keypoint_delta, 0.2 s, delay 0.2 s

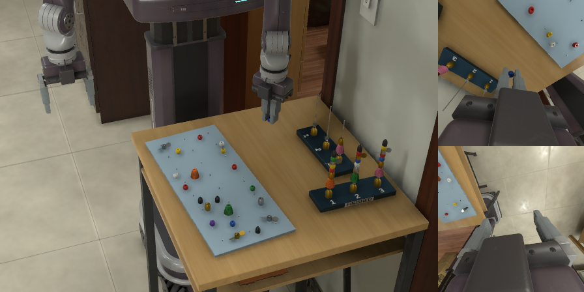R -355 912 1381, 0 100 0, -94 0 -34, 94. L 142 1021 1485, -1 100 1, -81 -1 59, 13. Camera 1937, 0 60 80, 100 -1 0

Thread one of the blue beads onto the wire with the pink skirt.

R500500500500500500500500500 L586466467509500500498500501
